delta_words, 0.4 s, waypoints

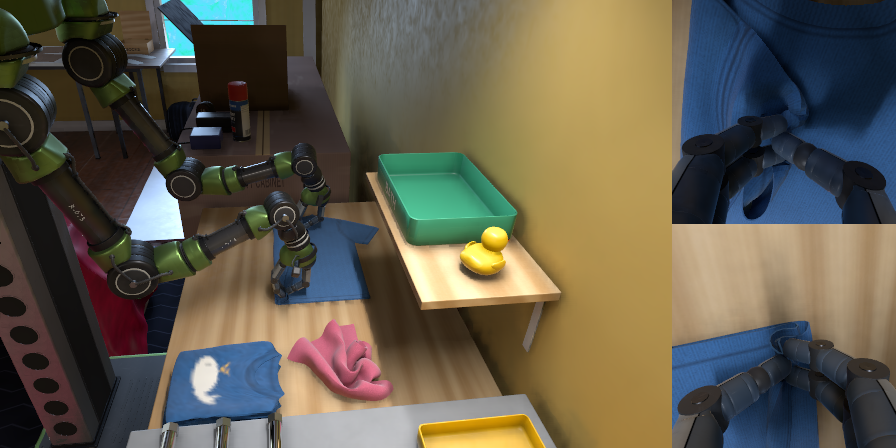R -110 753 915, -29 96 -4, -95 -29 -9, 0, tips 0 -3 140, 12 8 145, -12 7 144. L -79 751 1231, -29 96 -3, 90 28 35, 0, tips 0 0 139, 12 -6 145, -12 -3 144. Base. Camera 776, 1 51 86, 100 -2 0

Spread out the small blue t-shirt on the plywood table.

R right 6 up 2 away 1 tipaway 1 tipright 10 open 17t500483506i500510502m500511503 L right 6 up 2 away 1 tipaway 1 cw 2 tipright 9 open 16t500518506i500490502m500487503 B500500500
